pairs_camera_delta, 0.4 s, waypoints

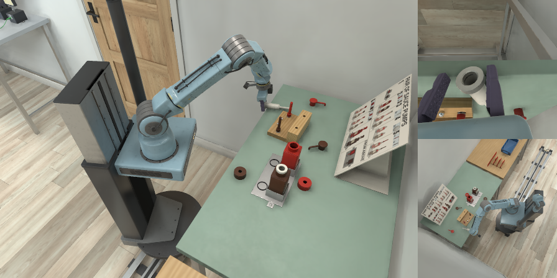R 284 -190 1434, 21 72 67, 28 -70 66, 55. Base. Camera 925, -4 -70 -72

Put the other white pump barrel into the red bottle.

position x=+0 y=+0 z=+0 grip=-25 | base forward=+0 left=+0 turn_left=+0.0
